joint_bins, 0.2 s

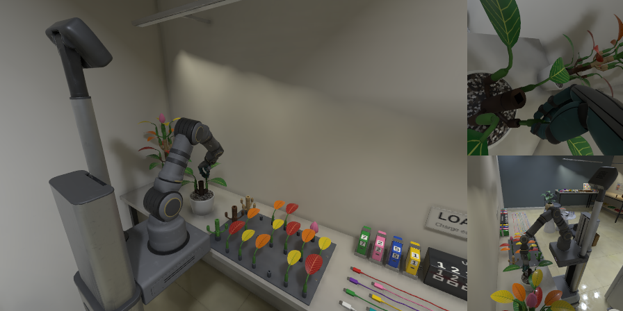R joints 1 27 21 101 42 40 -117, 483 229 195, 29 4 -96, -14 99 0, 4, tips 14 30 104, 21 47 106, 6 46 106. Torso joints 581. Base. Camera -299 -597 715, 74 59 -34, 62 -78 -2

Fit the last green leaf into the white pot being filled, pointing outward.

129 130 129 128 129 126 126 0 128 128 128 128 128 128 128 128 128 128 128 128 128
